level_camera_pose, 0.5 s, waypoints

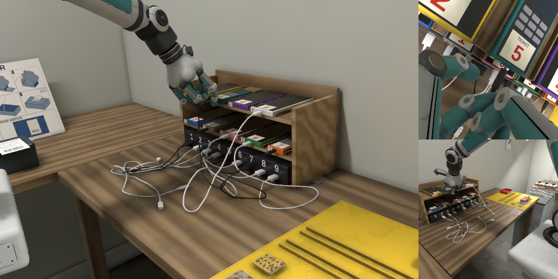R -31 286 1071, 46 87 17, 35 0 -94, 30, tips 0 -29 141, -22 6 89, 15 20 147, 15 1 113, 7 -3 117. Base. Camera 459, -2 34 94, 100 7 0
R492572518546587517535500406030t500500500i500500500m500500500r500500500l500500500 B500500500

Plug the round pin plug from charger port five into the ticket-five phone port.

R491566517546587517535500406033t500498502i501500504r497486485l508508484
